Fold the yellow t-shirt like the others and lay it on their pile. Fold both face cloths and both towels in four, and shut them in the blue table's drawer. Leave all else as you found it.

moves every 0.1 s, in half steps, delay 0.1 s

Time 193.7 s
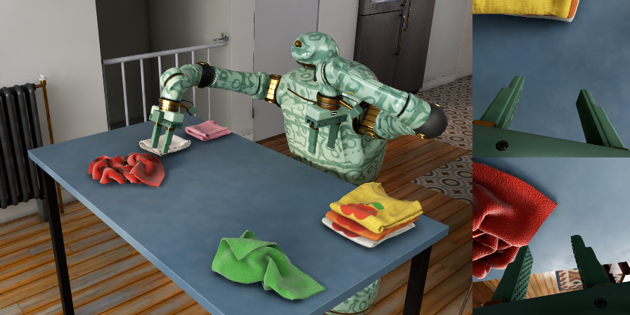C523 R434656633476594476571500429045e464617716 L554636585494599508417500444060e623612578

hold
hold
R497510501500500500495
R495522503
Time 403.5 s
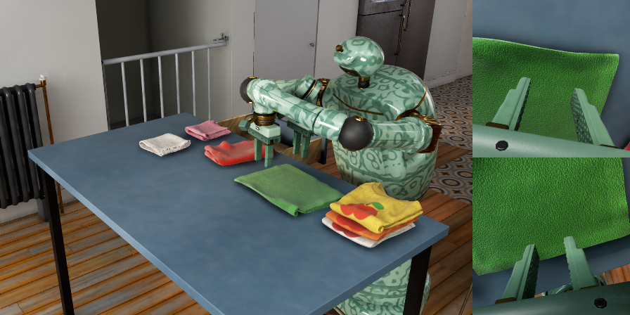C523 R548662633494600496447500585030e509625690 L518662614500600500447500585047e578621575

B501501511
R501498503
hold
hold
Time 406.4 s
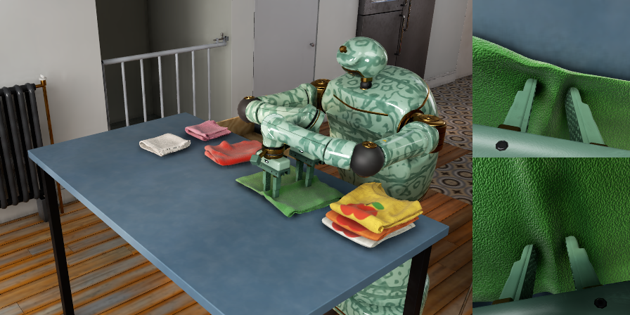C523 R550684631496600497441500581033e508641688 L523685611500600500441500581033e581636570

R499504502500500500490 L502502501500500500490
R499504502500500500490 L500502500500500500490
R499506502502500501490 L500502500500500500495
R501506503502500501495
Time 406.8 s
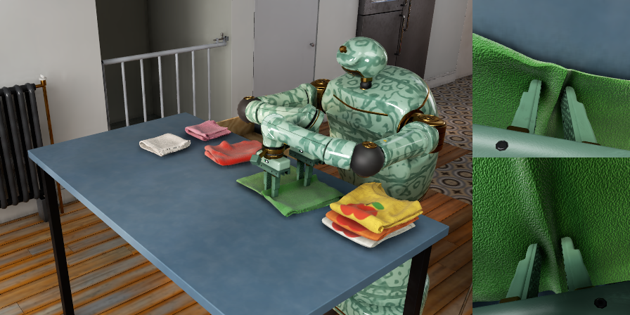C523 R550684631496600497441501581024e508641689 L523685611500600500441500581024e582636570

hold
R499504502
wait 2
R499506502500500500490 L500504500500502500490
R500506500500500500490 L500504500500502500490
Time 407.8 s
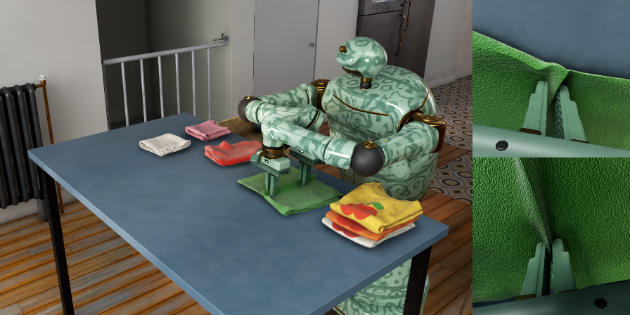C523 R550684631496600497441500581005e508641688 L523685611500600500441500581010e582636569

L500504500500500500495
R500504500500500500490 L500504500500500500495
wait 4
R500496500 L500496500
R500486500 L500486500
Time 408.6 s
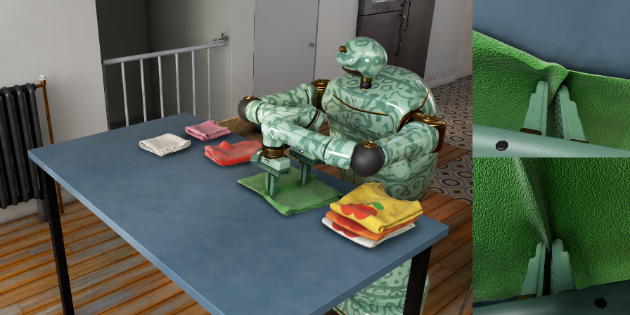C523 R550684631496600496441500581005e508641688 L523685611500600499441500581010e582636569

R502474501 L500474500
R501464503 L502464501
R502458501 L502458501
R500458500 L502458501
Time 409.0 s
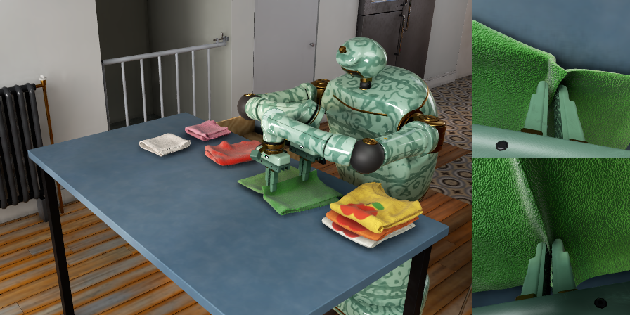C523 R550678631496600496441500581005e508636688 L523679611500600500441500581009e582632570

R500460500 L502460501
R502460501 L499462502
R502468501e503484497 L499468502
R500476500 L502476501
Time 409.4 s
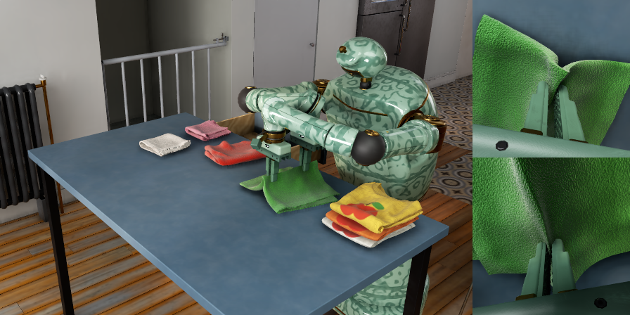C523 R550670631496600496441500581005e508630688 L523671611500600500441500581009e582626571

R500488500 L502488501
hold
L502498501
hold
R501498503 L500496500
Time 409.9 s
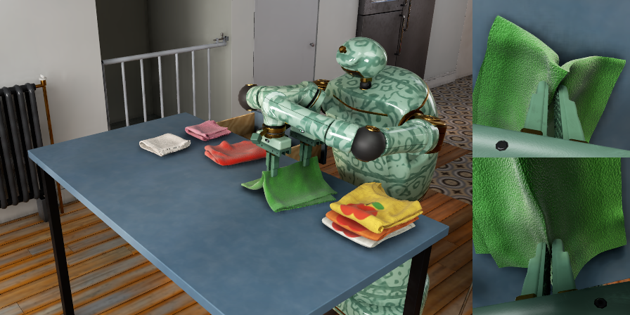C523 R550668631496600497441500581005e508629688 L523668611500600500441500581009e582625571

R501486503 L500484500
R502468501 L502470501
R502450501 L502452501
R502438501 L502438501
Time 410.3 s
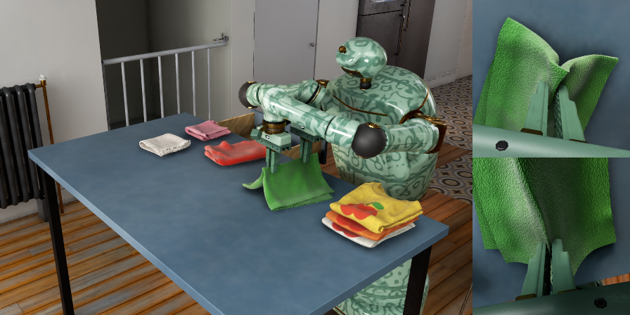C523 R550662631496600497441500581005e509625688 L523662611500600500441500581009e582621572

R502432501 L502430501
R502430501e512454502 L501430503
R502430501e515456499 L502432501
R502434501 L502434501
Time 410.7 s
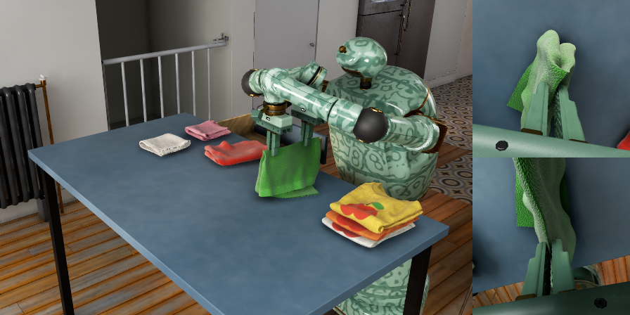C523 R550647631496600497441500581005e512615688 L523648611500600500441500581009e583611575

R500446500 L502446501
R499460502 L502460501
R500480500 L500480500
R502494501
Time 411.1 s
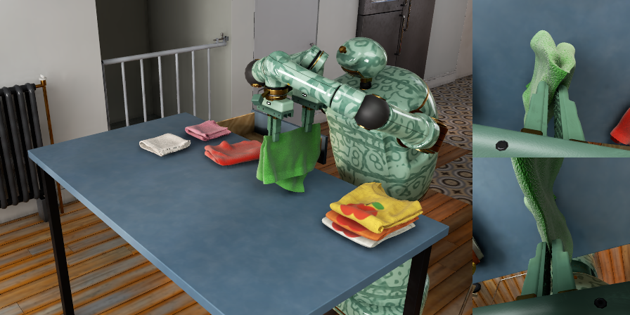C523 R550638631496600497441500581005e514608689 L523639611499600500441500581009e584605578

hold
hold
hold
hold
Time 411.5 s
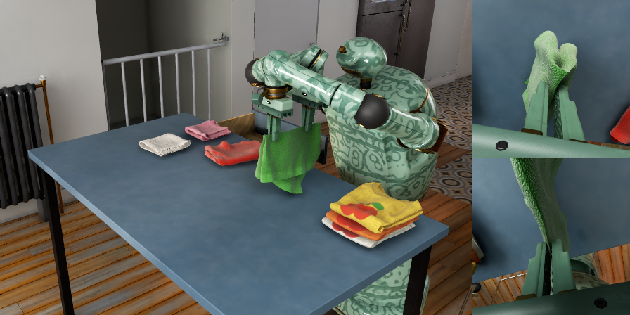C523 R550638631496600497441500581005e514608689 L523639611499600500441500581009e584605578

hold
hold
hold
hold
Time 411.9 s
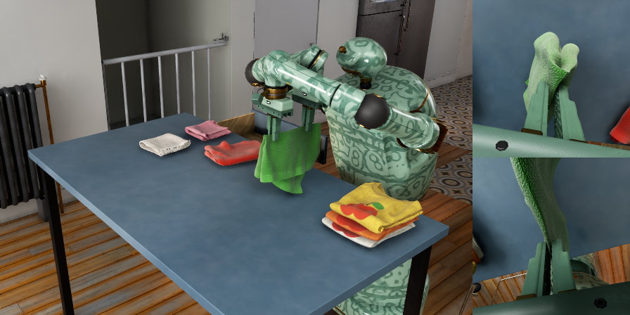C523 R550638631496600497441500581005e514608689 L523639611499600500441500581009e584605578

hold
hold
hold
hold
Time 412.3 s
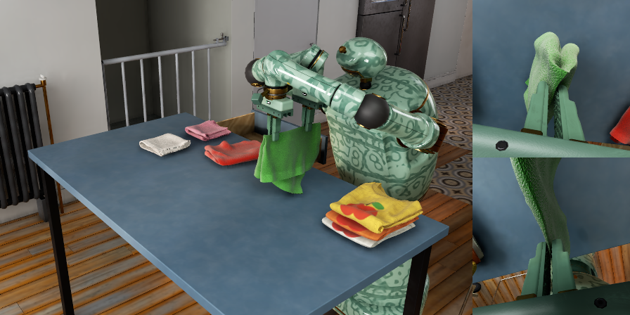C523 R550638631496600497441500581005e514608689 L523639611500600500441500581009e584605578

hold
hold
hold
hold
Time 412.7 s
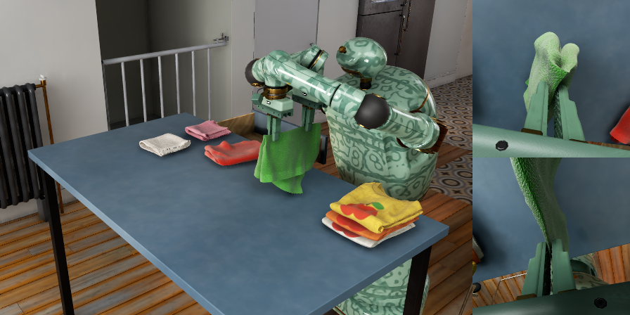C523 R550638631496600497441500581005e514608689 L523639611499600500441500581009e584605578

hold
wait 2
R498498499497500503500 L500492500497500503500
R495498496493500508500 L497484497493500508500
R494498494489500515500 L495474496487500513500
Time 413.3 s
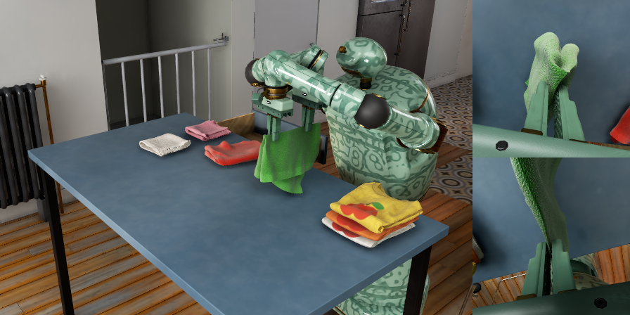C523 R550638631494600495441501581005e514608689 L522638610498600499441500581009e584605578

R492498493486500518500 L494468494484500518500
R490498493483500520500 L494468494483500520500e509488499
R490498491483500520500 L494468494483500520500
R490498491483500520500 L493468496483500520500
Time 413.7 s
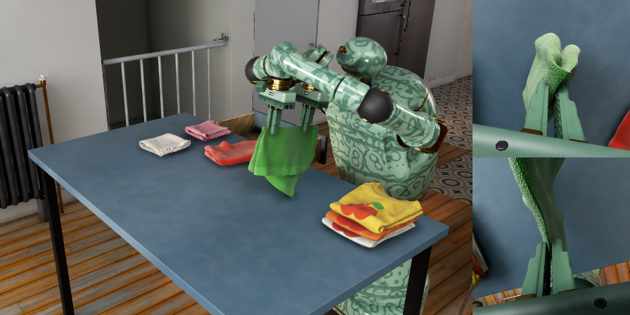C523 R547638629481597484441502581005e514606691 L521632609485598488441501581009e586601578

R489498490483500520500 L495468496483500520500
R489496490483500520500e499498502 L497468497483500520500
R489496490485500520500 L497468497483500520500
R490496493485500520500 L497470497483500520500
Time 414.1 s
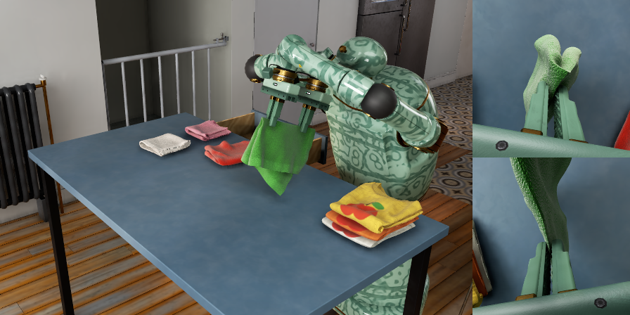C523 R545638627469591474441503581005e514605692 L519626608473593477441502580009e588598578

R490496493483500520500 L497468497483500520500
R489494490483500520500 L499470497483500520500
R487496489483500520500 L499470497483500520500
R489496490483500520500e505482510 L500470500483500520500
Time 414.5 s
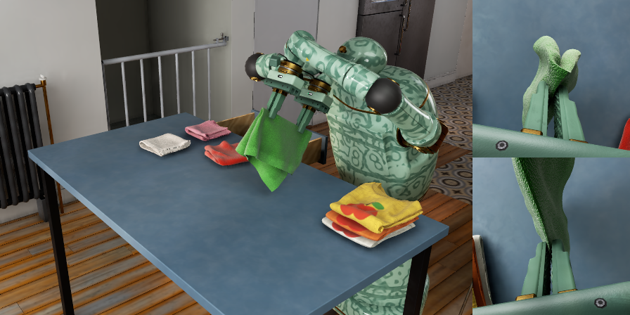C523 R542637624454581463440504580005e514603693 L519619607458584465440504580008e592594578

R489494490483500520500e508480509 L501470503483500520500
R489494490483500520500e508480509 L503470503483500520500
R489494490483500520500e511474510 L504472501483500520500
R489494490483500520500e516470509 L505472504483500520500
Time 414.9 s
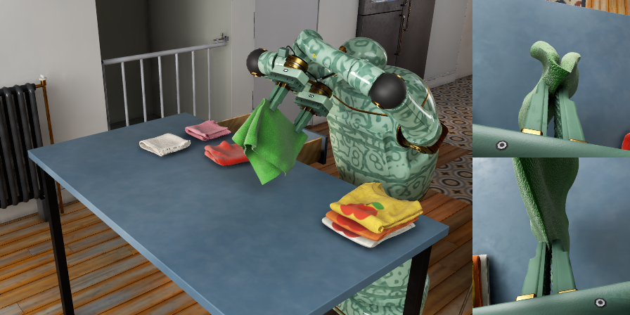C523 R539636622443568453440505580005e516598695 L519613607446572455440505580008e594591579

R490494491486498518500e514474509 L507474504484500518500
R490496493487498515500e514476509 L505478504487500515500
R493496496490500511500 L503484503490498511500
R498496499 L503490503
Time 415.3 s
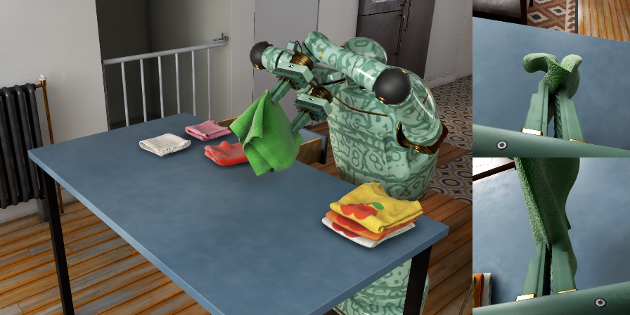C523 R537635620436555446439506579005e519593697 L519608608438559449439506579008e596588580

R500498500
hold
hold
L502498501
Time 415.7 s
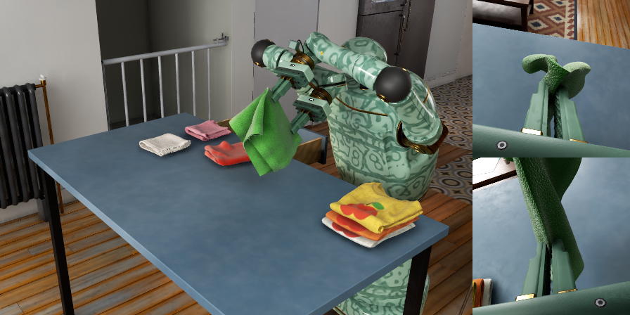C523 R536635619435553446439505579005e519593697 L520608608438558447439506579008e596588580

L502498501499500502500
hold
hold
R503498503
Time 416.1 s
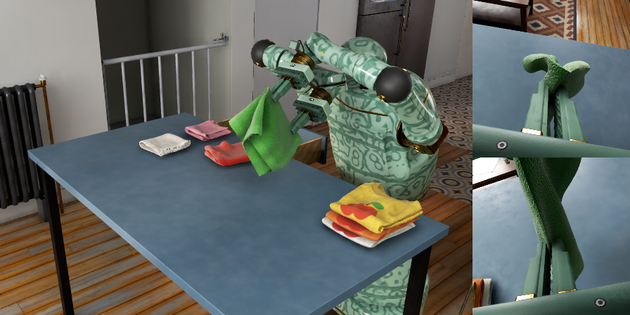C523 R536635619435553446439505579005e519593697 L520608608437557447439505579008e597588580

hold
hold
hold
hold
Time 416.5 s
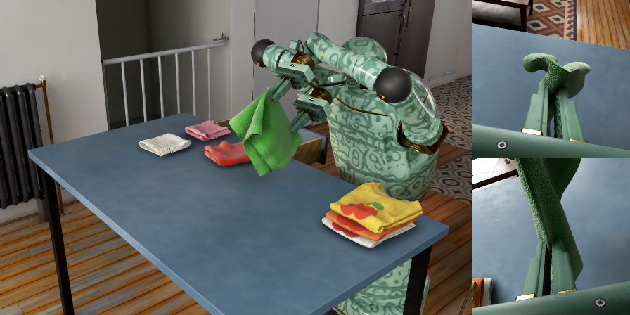C523 R537635620435553446439505579005e519593697 L520608608437557447439505579008e597588580

hold
hold
hold
hold
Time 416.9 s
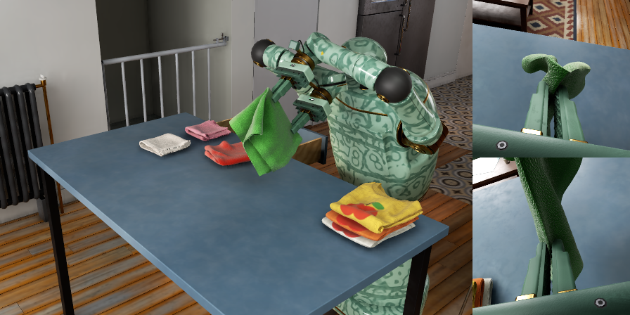C523 R537635620435553446439505579005e519593697 L520608608437557447439505579008e597588580

hold
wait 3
R502500501500500500531
hold
hold
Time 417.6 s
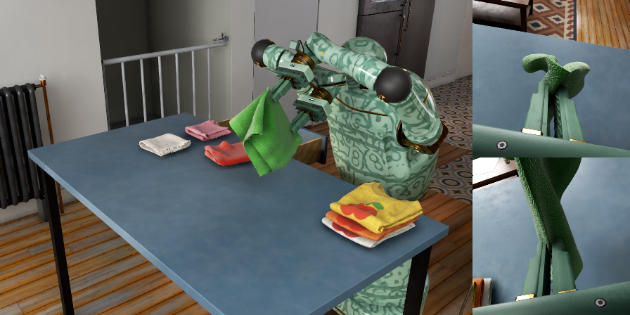C523 R537635620435553446439505579022e519593697 L520608608437557447439505579008e597588580

hold
hold
R500498500
hold
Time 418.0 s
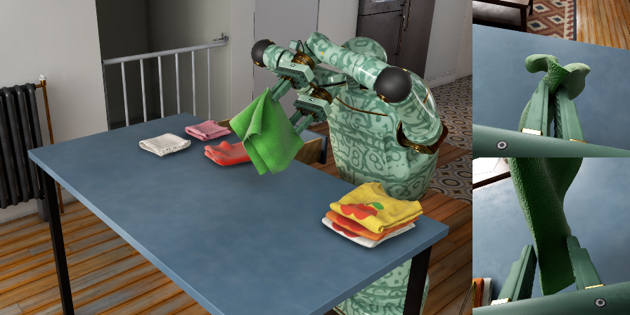C523 R537635620435553446439505579036e519593697 L520608608437557447439505579008e597588580

hold
hold
hold
hold
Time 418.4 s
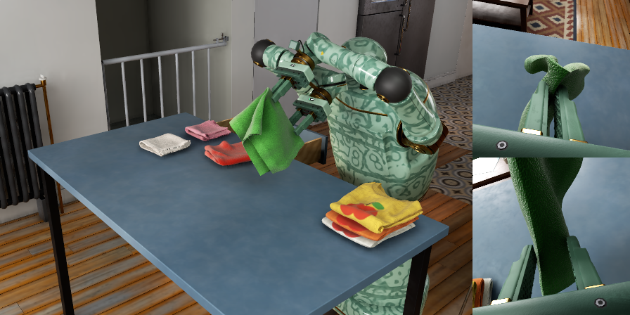C523 R536635620435553446439505579036e519593697 L520608608437557447439505579008e597588580

R495502496
R487504489
R483504486
R485504489e499500502
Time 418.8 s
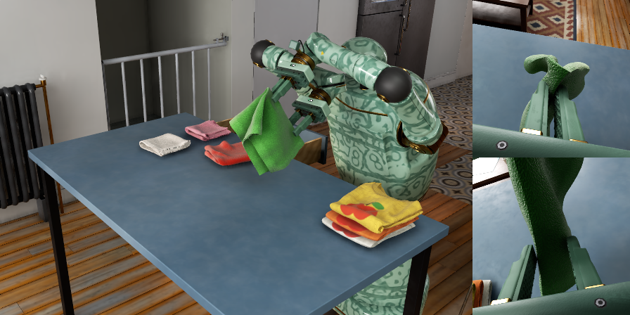C523 R535636618435553446439505579036e518594697 L520608608437557447439505579008e597588580

R492502493
hold
hold
hold
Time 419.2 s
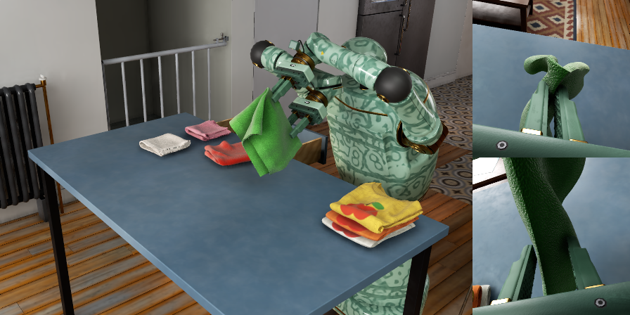C523 R533636617435553446439505579036e519594697 L520608608437557447439505579008e597588580

hold
hold
hold
hold
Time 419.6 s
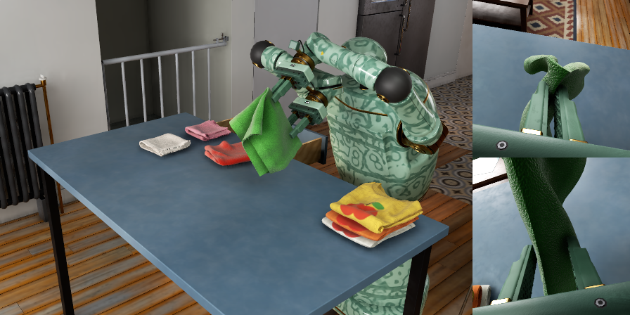C523 R533636617435553446439505579036e519594697 L520608608437557447439505579008e597588580

hold
hold
hold
hold
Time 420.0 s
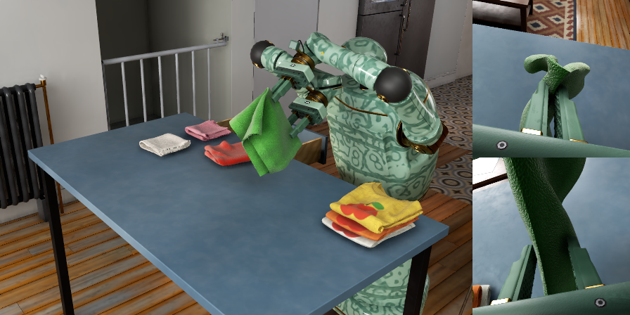C523 R533636617435553446439505579036e519594697 L520608608437557447439505579008e597588580

R499500502500500500464
hold
hold
R502498501
hold
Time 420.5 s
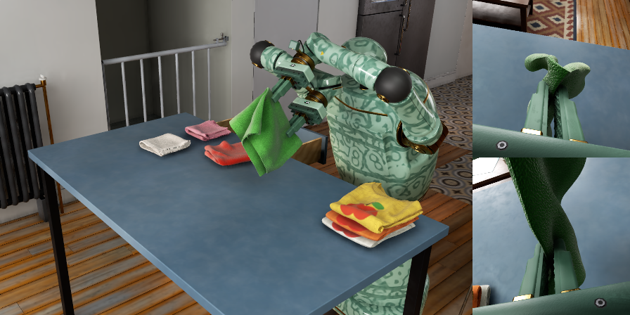C523 R533637617435553446439506579008e518594697 L520608608437557447439505579008e597588580

hold
hold
hold
hold
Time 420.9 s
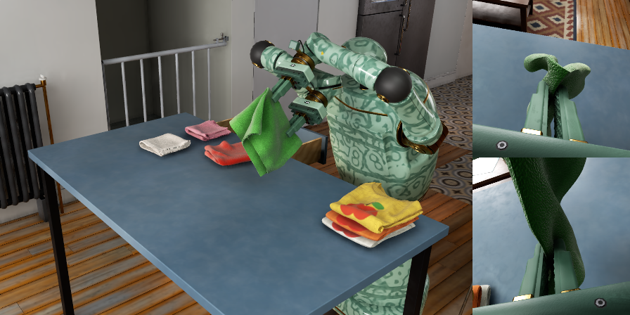C523 R533636617435553446439506579008e519594697 L520608608437557447439505579008e597588580

hold
hold
hold
hold
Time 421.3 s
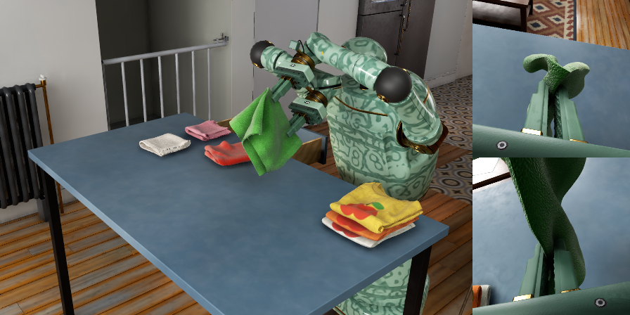C523 R533636617435553446439506579008e519594697 L520608608437557447439505579008e597588580

hold
hold
hold
hold
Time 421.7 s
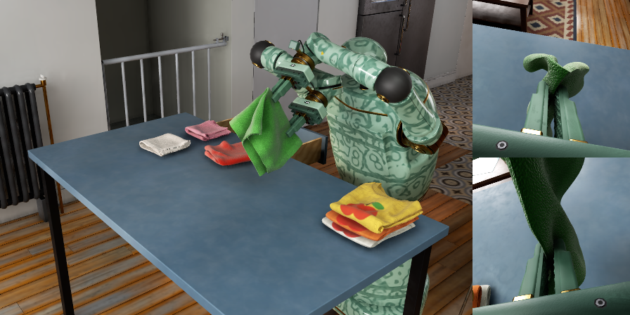C523 R533636617435553446439506579008e519594697 L520608608437557447439505579008e597588580

hold
hold
hold
hold
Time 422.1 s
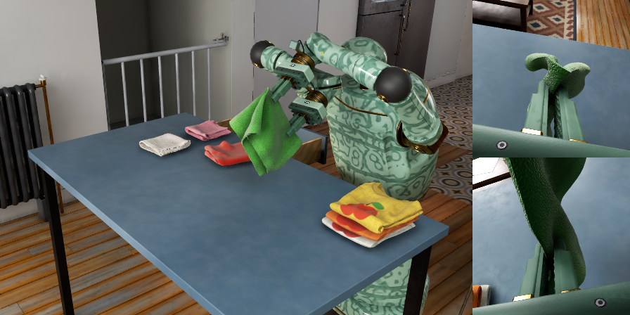C523 R533636617435553446439506579008e519594697 L520608608437557447439505579008e597588580

hold
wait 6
B497498499
B487494497
B475489495
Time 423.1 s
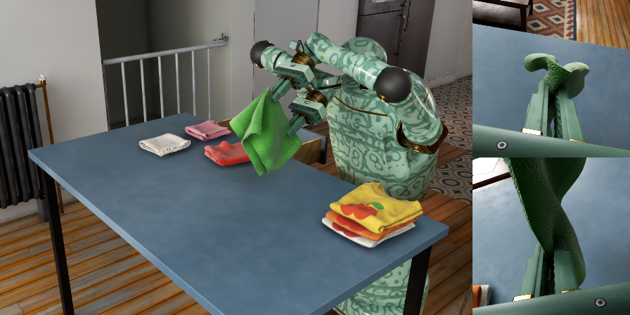C523 R533637617435554446439505579008e519594698 L520608608437557448439505579008e597588580

B463484493
B454479491
B448476489
L501498503 B444475488
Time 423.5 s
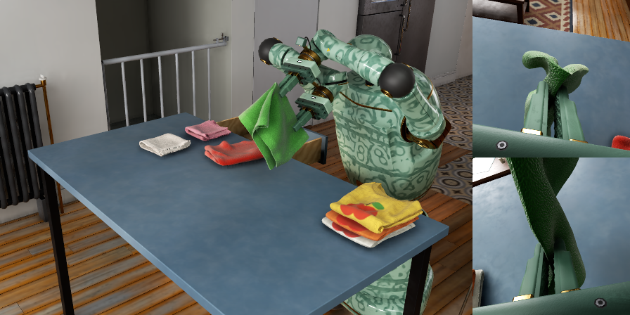C523 R542636635434553448441505581008e532594719 L529608627436557449441505580008e606588600

B443475487
B446476488
B452478490
B460482491
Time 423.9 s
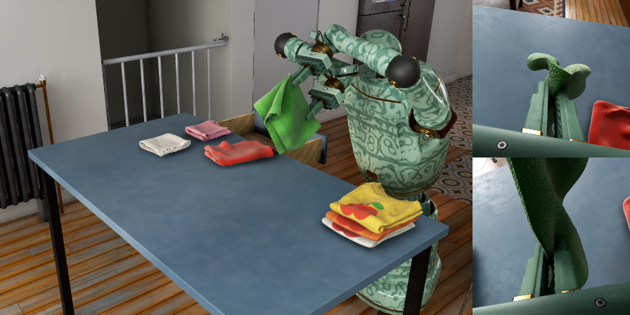C523 R555636661432553450444506582008e547594744 L541608653434557451444505582008e617588622

B471487493
B483492496
B493495498
L497502497501502498500 B497489493
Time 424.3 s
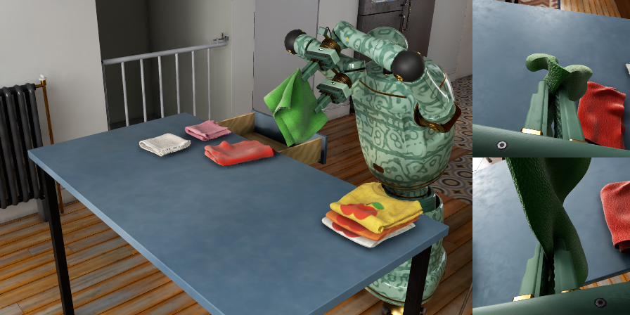C523 R561636672431553451445506583008e553594754 L547608665433557452445505583008e622588630

B496477485
B492465477
B489456470
B487452468
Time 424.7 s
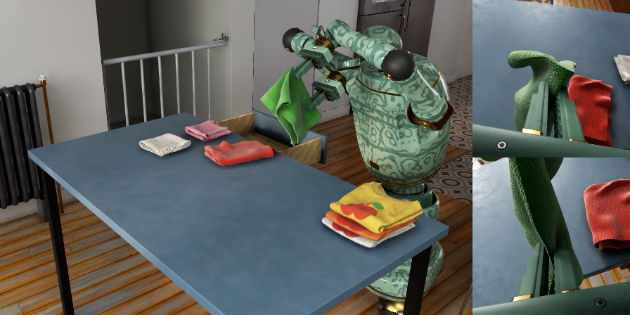C523 R556637685429553454449505586008e552594766 L542608677432558456449505586008e615588641

B488453469
B489458472
B492467478
L503498497 B495479486
